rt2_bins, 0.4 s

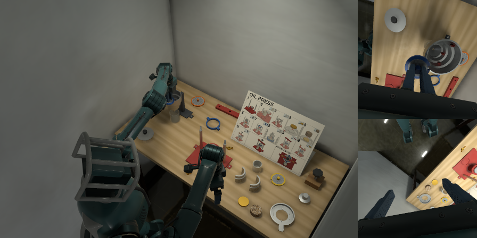R 407 -91 1203, 0 0 -100, 0 100 0, 110. L 381 585 1027, 1 0 -100, 77 64 1, 12. Base. Camera 203 -694 2307, 11 65 -75, 97 -24 -6

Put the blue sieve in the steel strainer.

0 128 128 128 128 128 128 0 144 158 131 128 128 74 255 128 128 128
